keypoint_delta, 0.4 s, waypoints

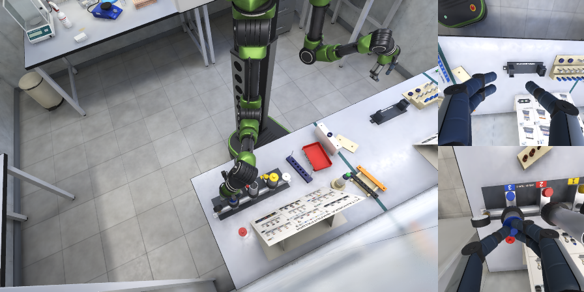R -53 1048 312, 0 100 2, 91 -1 41, 3, tips 0 -9 145, 12 9 147, -12 13 146. L 716 947 878, 17 98 -11, 92 -12 36, 48, tips 0 33 145, 12 -32 147, -12 -32 146. Base. Camera 1218, -9 87 48, 99 10 0

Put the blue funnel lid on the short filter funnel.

R500507501504500501496500497t500503499i500498499m500496499 L500500501504500500496501497t500500500i500500500m500499500 B500500500
